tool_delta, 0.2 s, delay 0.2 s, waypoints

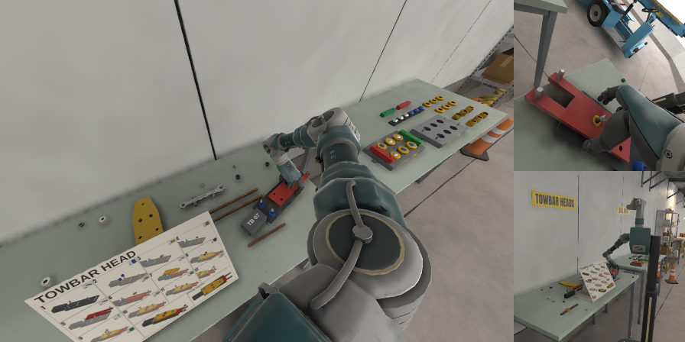R 154 708 507, -2 100 -3, 76 -1 -65, 85, tips 15 -4 124, 24 96 125, 6 97 125, -10 40 64, -21 39 58. Base. Head -45 50. Camera 751, 0 77 64, 100 0 0

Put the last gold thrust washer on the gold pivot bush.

R500499463499500470501t500500500i500501500m500500500r500500502l500500501 B500500500
